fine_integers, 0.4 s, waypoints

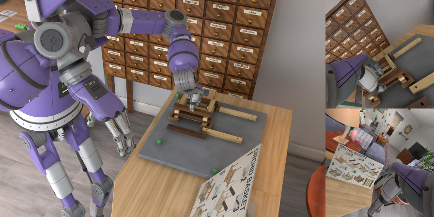R 491 -219 434, 0 0 -100, 100 0 0, 96, tips 15 -12 123, 21 106 124, 4 106 125, -13 107 122. L 382 355 99, 0 3 -100, 24 -97 -3, 27, tips 15 -25 125, 24 -68 125, 7 -68 126, -10 -41 59. Base. Camera 882 -581 927, -45 64 -63, 81 59 3
49100,-21876,43426,-22202,-22225,-40,9600,1493,-1205,12306,2112,10565,12424,394,10633,12532,-1255,10668,12163,38157,35550,9920,-30888,-3729,20,2740,1508,-2512,12460,2390,-6753,12543,666,-6750,12573,-986,-4147,5916,0,0,0

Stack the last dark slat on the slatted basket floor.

49130,-21906,43394,-22200,-22221,-37,9600,1492,-1200,12307,2112,10562,12425,393,10631,12533,-1256,10666,12164,40232,29303,8416,-31110,-3976,14,2901,1520,-2416,12458,2388,-6815,12544,665,-6828,12575,-986,-4002,6544,-2,8,-1
